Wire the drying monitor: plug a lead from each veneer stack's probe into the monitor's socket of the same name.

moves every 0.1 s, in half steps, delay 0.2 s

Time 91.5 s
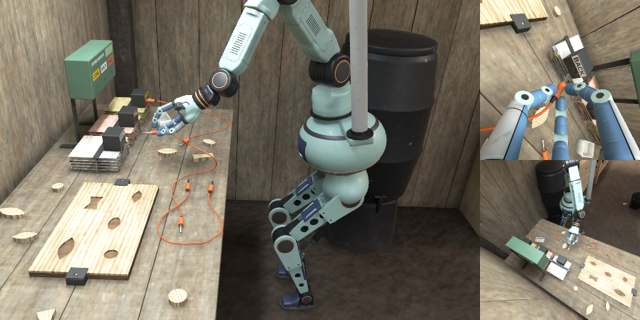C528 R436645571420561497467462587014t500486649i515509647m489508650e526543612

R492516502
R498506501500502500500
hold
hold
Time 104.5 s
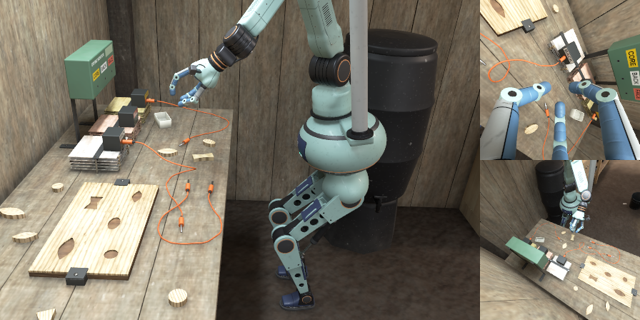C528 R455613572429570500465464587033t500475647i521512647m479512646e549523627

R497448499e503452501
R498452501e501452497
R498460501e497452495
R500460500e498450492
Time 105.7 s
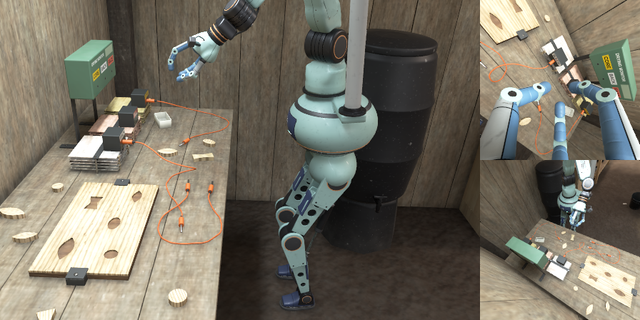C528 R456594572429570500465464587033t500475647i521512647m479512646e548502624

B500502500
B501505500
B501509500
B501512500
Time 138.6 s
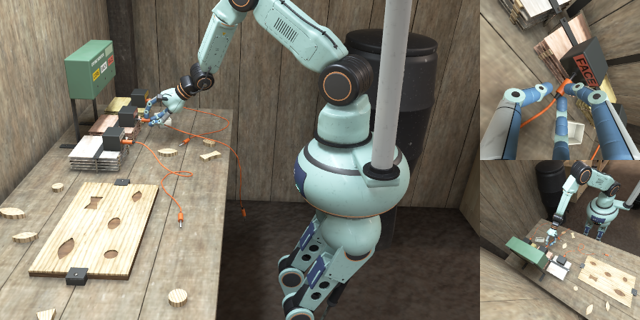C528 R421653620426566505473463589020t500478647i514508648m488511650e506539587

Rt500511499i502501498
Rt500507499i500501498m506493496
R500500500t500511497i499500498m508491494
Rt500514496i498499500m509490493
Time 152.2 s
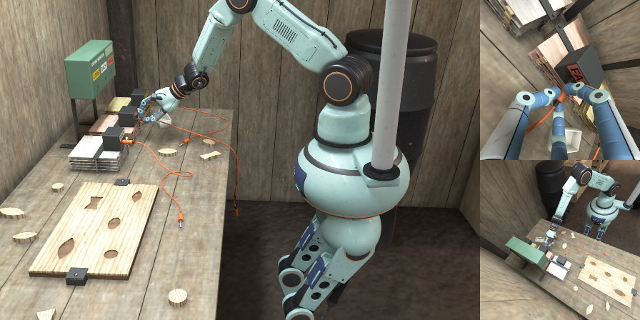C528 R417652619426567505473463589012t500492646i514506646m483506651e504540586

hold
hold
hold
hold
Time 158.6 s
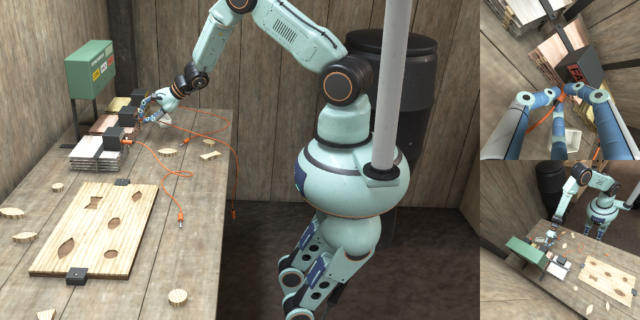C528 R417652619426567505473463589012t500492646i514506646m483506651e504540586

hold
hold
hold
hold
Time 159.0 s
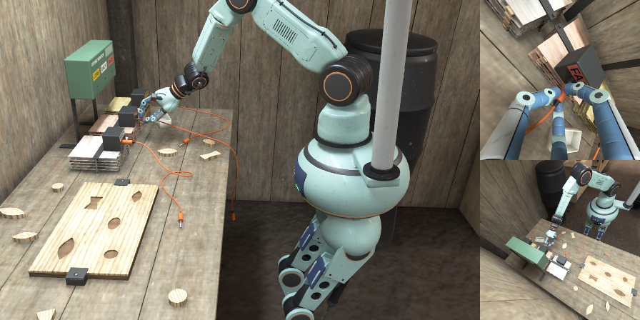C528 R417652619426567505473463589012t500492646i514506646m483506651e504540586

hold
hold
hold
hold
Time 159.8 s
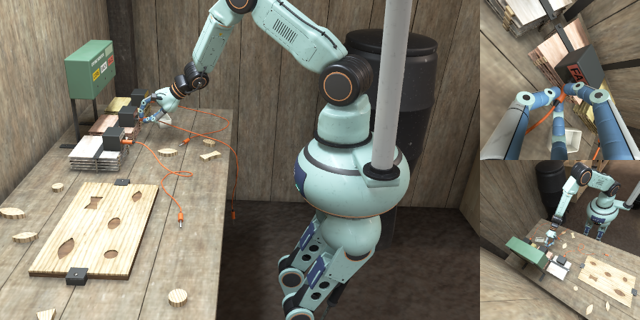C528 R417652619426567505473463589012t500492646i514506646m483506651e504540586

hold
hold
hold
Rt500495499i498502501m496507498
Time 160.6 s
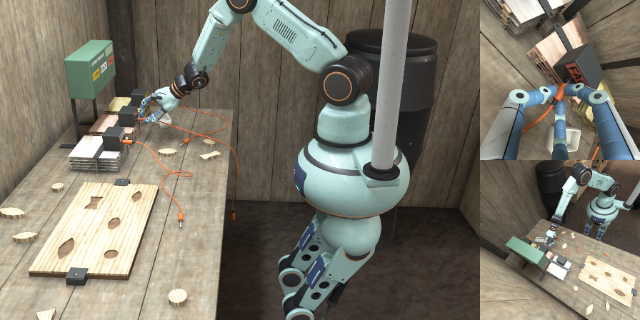C528 R417652620426567505473463589025t500481644i512509647m478516649e504540586

Rt500504504i502497499m505492499
Ri502498499
Rt500505502m502497500
hold
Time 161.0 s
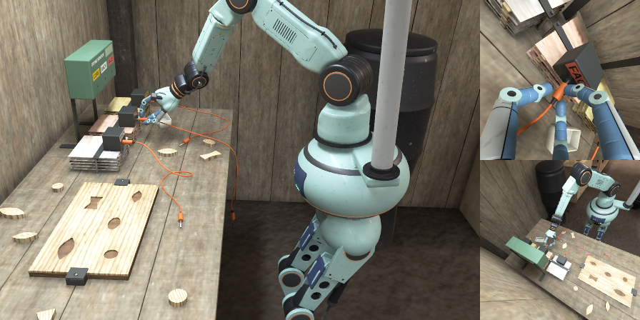C528 R417652620426567505473463589021t500481646i513508647m482511647e504540586

Rt500501500
Rt500499500
hold
hold
Rt500499500
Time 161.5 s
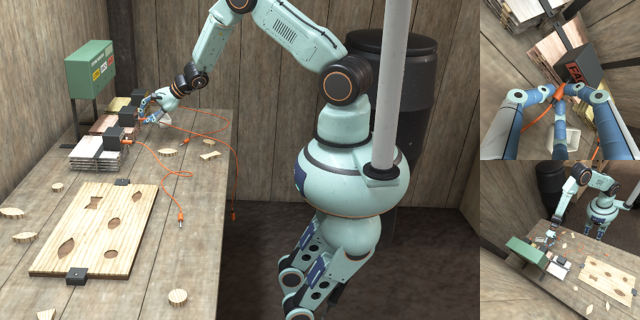C528 R417652620426567505473463589019t500482647i514507646m483510647e504540586

hold
R503500501
R507502500
R512504500
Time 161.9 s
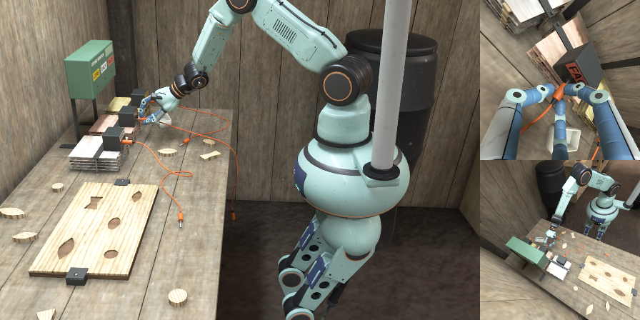C528 R417652620426567505473463589020t500481647i514507646m483510647e504540586

R514504501
R512504500i499500501
R507504500i497500501
Ri495499500
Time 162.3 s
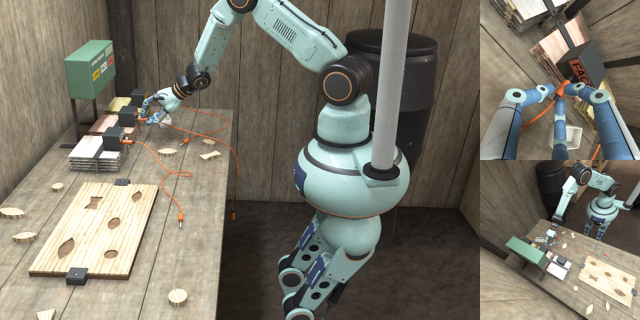C528 R419653620426567505473463589021t500481647i515508647m483510647e505540587

Ri493498498
Ri491498496
Rt500509500i495498497m506496500
Ri494498496
Rt500509500i494498496m506496500
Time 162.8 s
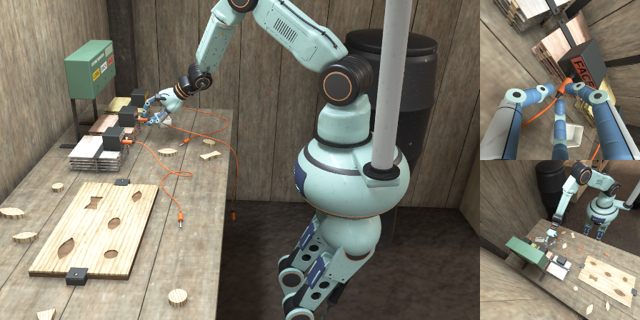C528 R420653620425566505473462589021t500481647i515509648m483510647e505540587

Ri493497496m506496500
Rt500507499i493496496
Rt500509498i492495496m506497499
Rt500511496i492494497m508495497
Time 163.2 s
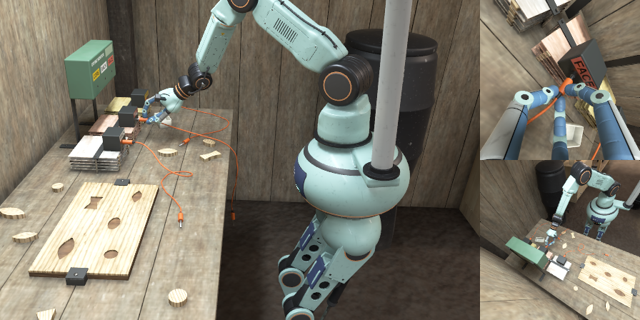C528 R420653620425566505473463589010t500489648i514509646m489506648e505540587

Rt500512495i493493498m511494495
Rt500512492m513492492
Rt500512491i494492499m513491492
hold
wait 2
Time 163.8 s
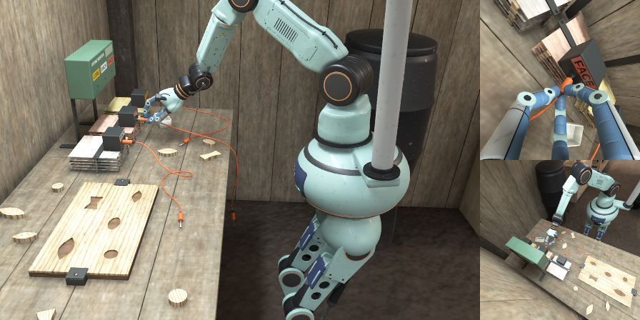C528 R420653620425566505473462589007t500491647i512508647m491506648e505540587

R494504501t500502501m504497497
R491500501m506496495
R486500499t500504500m508495493
R479500500t500508498m509494493
R475502501t500511495m509493493
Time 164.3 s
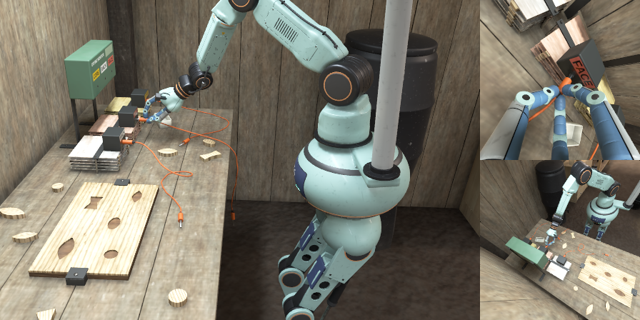C528 R420652620425566506473463589006t500489649i511505647m491505647e505539587

R469504499t500514492m509493494
R463504501t500504497m500499502
R459504501t500507495m501498502
R470506501t500508494m501496502
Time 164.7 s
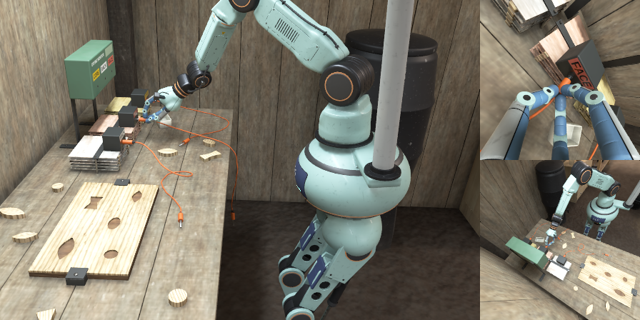C528 R419652620426567505473463589004t500490648i510504647m493505646e505540586

Rt500512494m502496502
Rt500515493m503496500
Rt500519493m504496499
hold
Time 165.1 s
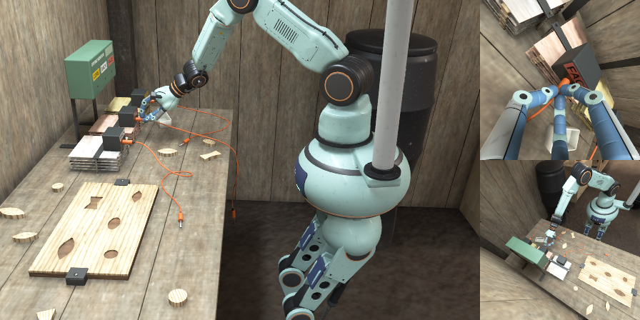C528 R417651620426567506473463589004t500488647i510503647m492504648e504540586

hold
Rt500503498m501498496
Rt500503497
Rt500505496m500496496
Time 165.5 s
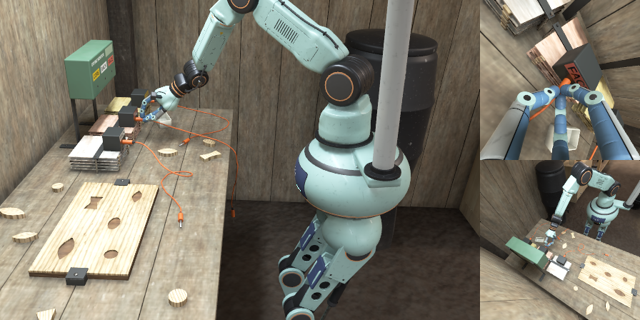C528 R417651620426567505473463589003t500491648i510503647m492506649e504540586

Rt500508495m503494495
R479508500t500511495m506494496
Rt500514495m509493498
hold
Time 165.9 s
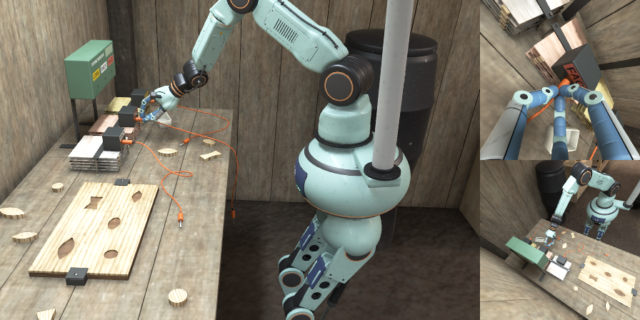C528 R416651620426567505473463589005t500489646i509503646m490505645e504541586

R484508500t500503500m503499501
R488506500t500505499m504498500
R494506501t500507499m505496499
R498506501t500509497m506494498
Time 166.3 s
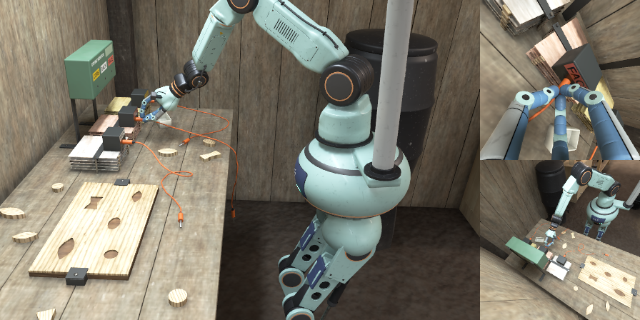C528 R417651620426567505473463589004t500489648i510503647m492506648e504540586

R498506501t500511495m506493496
Rt500512493m506491494
hold
hold
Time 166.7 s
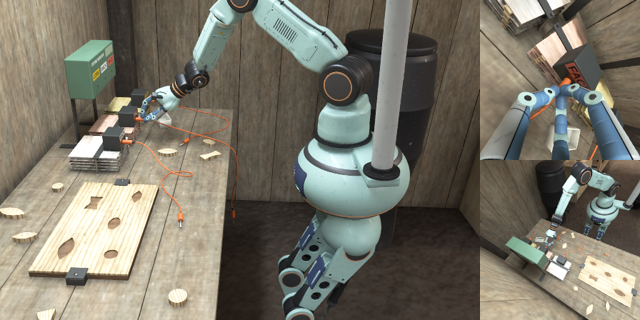C528 R417651620426567505473463589003t500491648i510503647m493506648e505540586

Rt500497499i500503500m497499499
Rt500484499i511510500m485506499
R498504501t500480498i515513499m482507498
Rt500483499m484507499
Rt500495500i506503500m495503500
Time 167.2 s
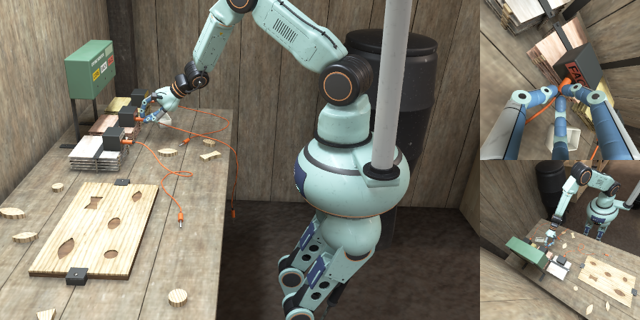C528 R417652620426567505473463589024t500479646i517510646m483510646e505540586

R500500500t500502501i500499501m501500501
Rt500504501
hold
hold
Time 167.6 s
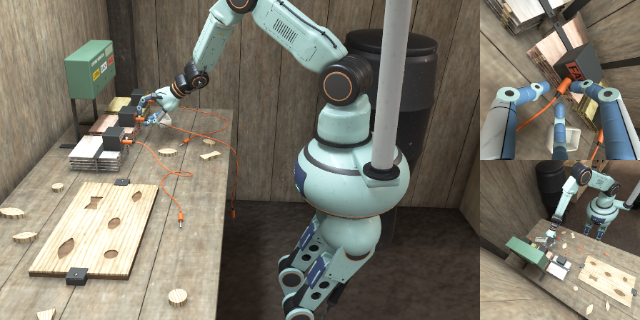C528 R417652620426567505473463589036t500474646i522513646m478513646e505540586

R507494500
R514488501
R523474500
R535460500499498498500
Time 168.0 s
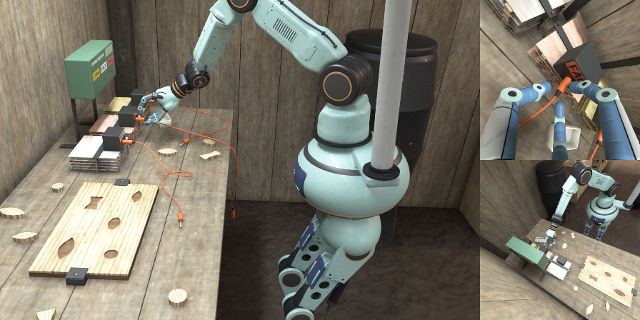C528 R418651620426567505473463589033t500476647i521512647m479512646e506539586

R545442502500498500500
R549432501500498500500
R556426500501496502500
R560424500501494502500
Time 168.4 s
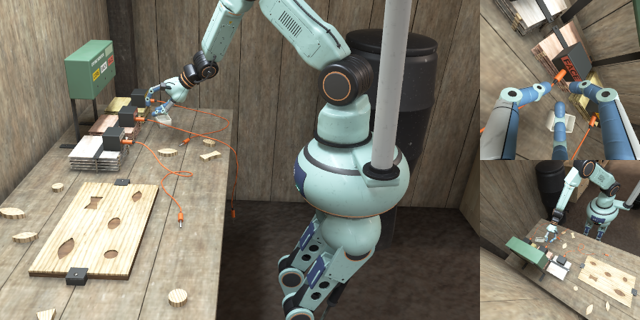C528 R427639620426567505472463588033t500476647i521512647m479512646e513528584

R567426500
R570432501498496501500
R572442500499496498500
R569452499498496497500
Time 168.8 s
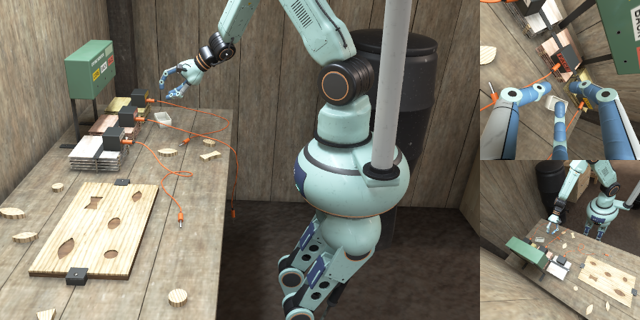C528 R442623620425566503470462587033t500476647i521512647m479512646e527515580

R553466499
R537478499499498498500
R518490499
hold
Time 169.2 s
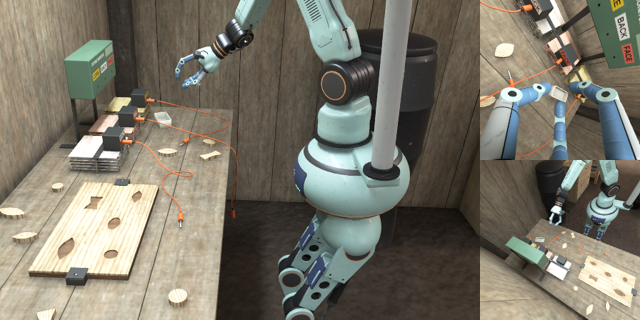C528 R454615620426567501467463587033t500476647i521512647m479512646e537508576

hold
hold
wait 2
B499498500
B498494500
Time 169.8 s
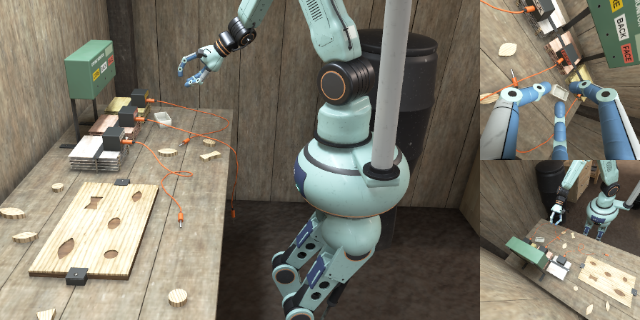C528 R455615620426567500467463587033t500476647i521512647m479512646e537508575

B497491500
R502500503 B495488500
B494486500
B493483500
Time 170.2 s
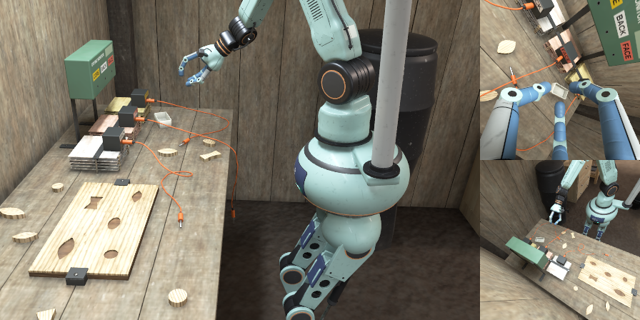C528 R456615623426567501467463587033t500476647i521512647m479512646e538508579

B493480500
B491477500
B490475500
B489472500
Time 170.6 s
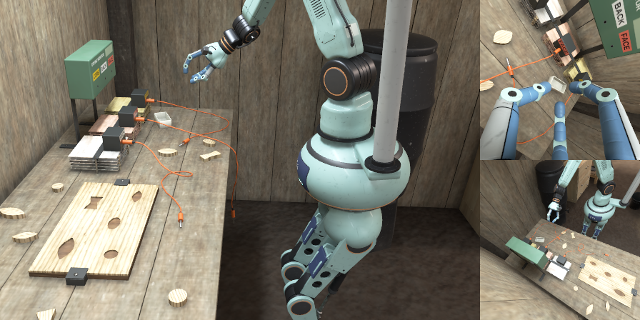C528 R459615632426567501467463587033t500476647i521512647m479512646e541508587

B489470500
B488468500
B487467500
B486466500
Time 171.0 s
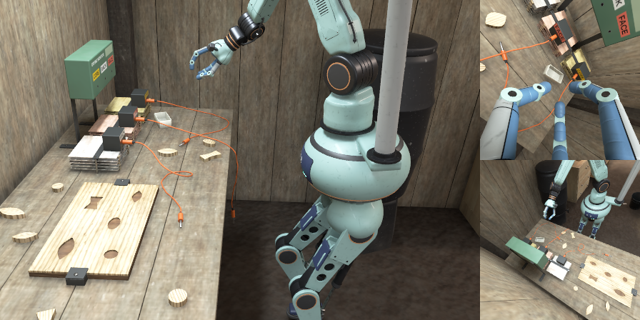C528 R463615645426567501467463587033t500476647i521512647m479512646e546508601

B486464500
B486462500
B485461500
B484460500
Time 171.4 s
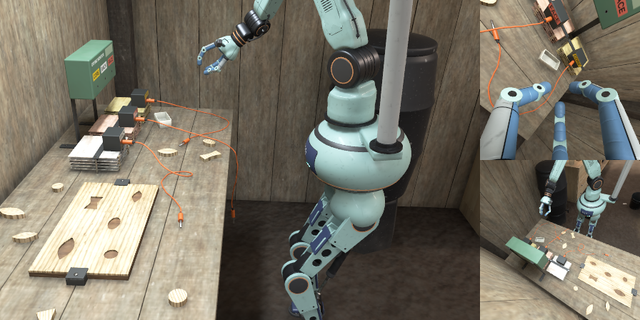C528 R469615660426567501467463587033t500476647i521512647m479512646e551508616

B485461499
B485461499
B485461500
B485461500
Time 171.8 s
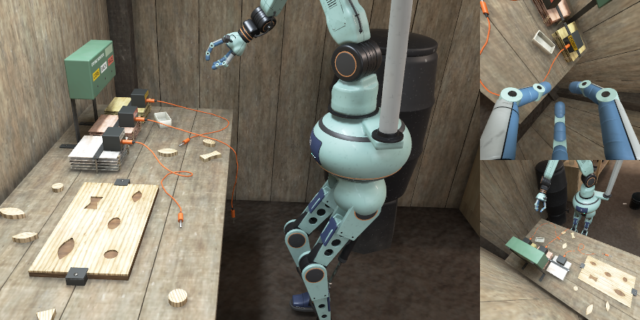C528 R475615678426567501467463587033t500476647i521512647m479512646e558508634

B485461500
B485463500
B486464500
B486464500
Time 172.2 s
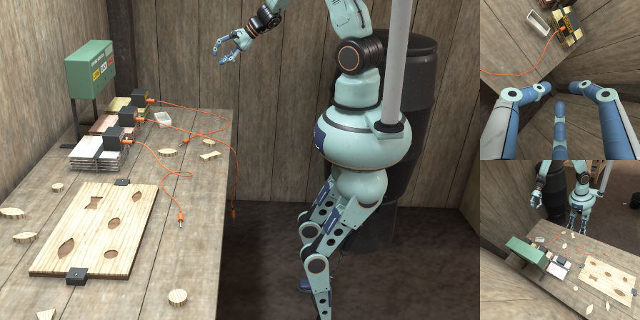C528 R481615695426567501467463587033t500476647i521512647m479512646e564508651

B487466500
B487468500
B488469500
B490472500
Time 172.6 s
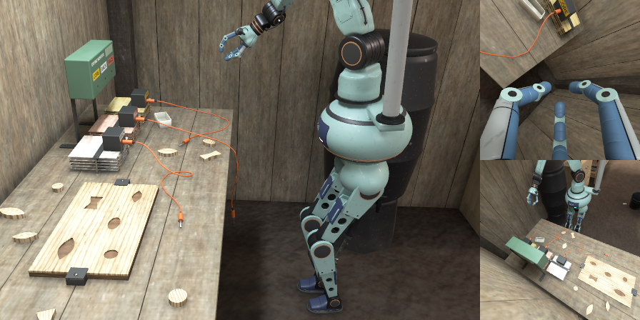C528 R487615710426567501467463587033t500476647i521512647m479512646e569508666

B490474500
B491477500
B492480500
B493482500
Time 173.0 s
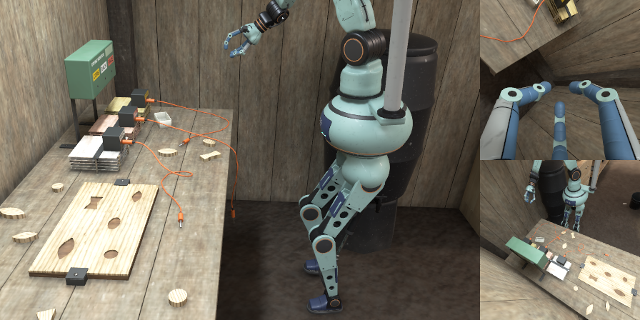C528 R490615722426567501467463587033t500476647i521512647m479512646e573508677

B494485500
B495488500
B497491500
B498494500
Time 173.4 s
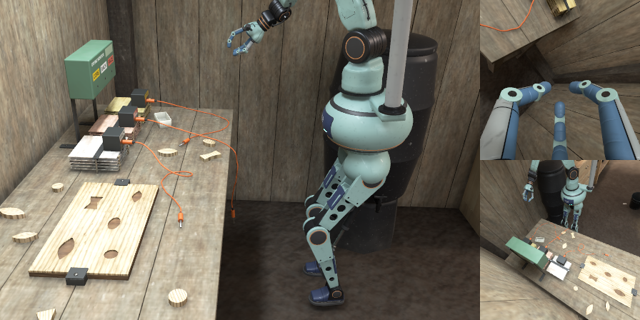C528 R493615729426567501467463587033t500476647i521512647m479512646e575508684

hold
hold
hold
R494500485499500498500t500496500i504502500m496502500
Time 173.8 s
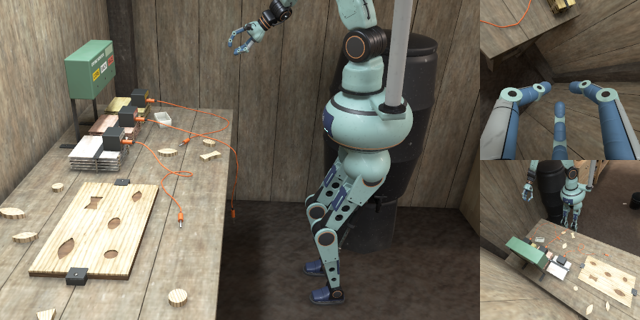C528 R493615730426567501467463587033t500476647i521512647m479512646e576508686

R486500469497500495500
R475502445496500489500m497502500
R466502422496500486500
R463502408498500485500t500499500
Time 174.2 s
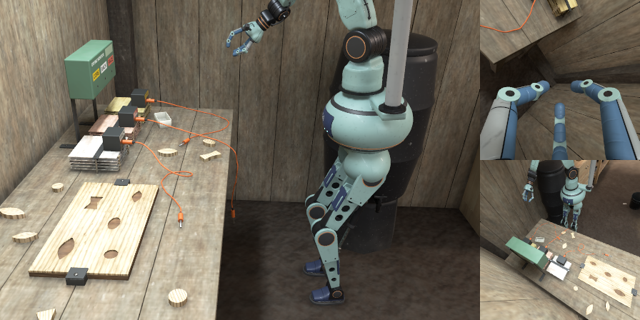C528 R491615724429570499466466588040t500472647i524514647m476514646e575507682

R461502402498500485500
R461504402502502487500
R461506402503504489500
R463508401504506491500
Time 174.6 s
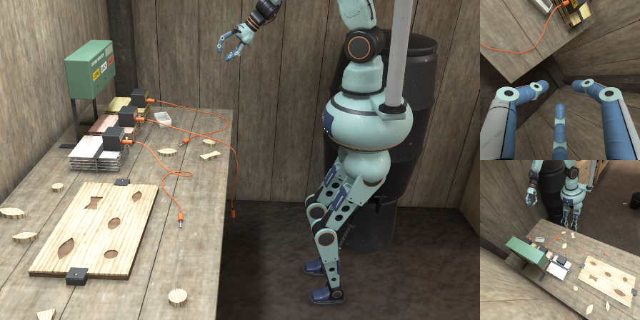C528 R482616703437577500463470588041t500471647i525514647m475514646e573505672

R462508399504508495500
R462510399503510498500
R463512401504512500500
R464514403505512501500
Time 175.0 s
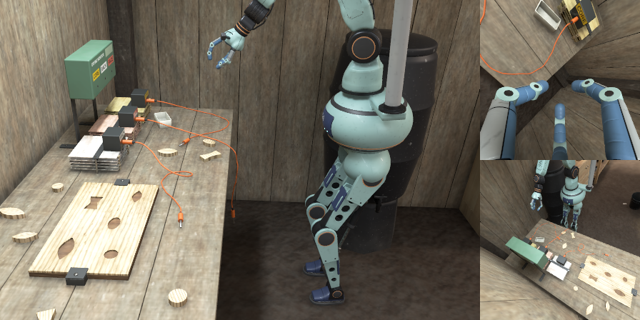C528 R474618681440580506467469589041t500471647i525514647m475514646e570505663

R463516401505512504500
R461518402505510509500
R461522402506510510500
R462524407505506513500
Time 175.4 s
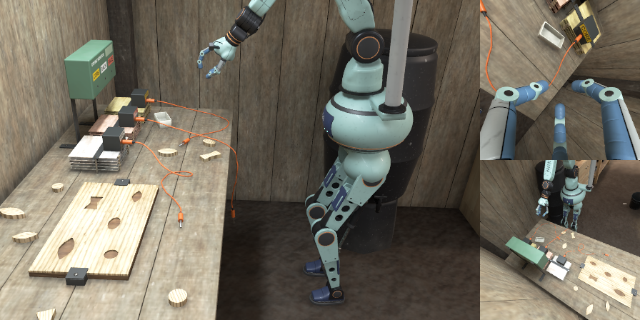C528 R466622660439578515477465591041t500471647i525514647m475514646e563509653

R461530405505502513500
R461534409504500514500
R460538412503500517500
R457546414501500518500
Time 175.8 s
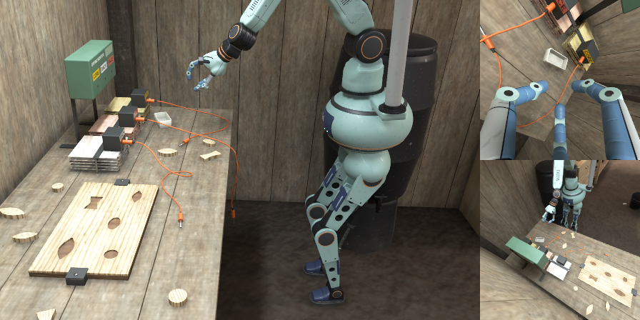C528 R458628640433571520483459590041t500471647i525514647m475514646e553517642

R458550420498498517500
R460554428497496518500
R464556438496496516500
R472546456496498514500
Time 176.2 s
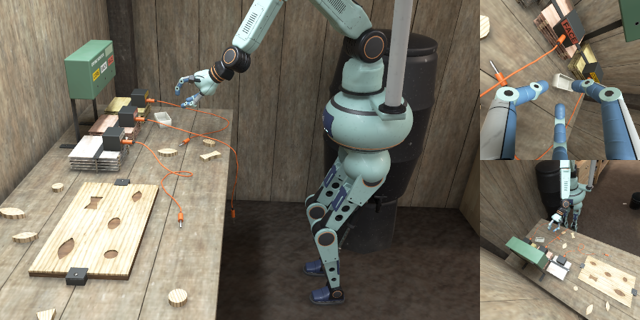C528 R449639622424562519488458590041t500471647i525514647m475514646e543530631

R482530473498498508500
R493514488
hold
hold
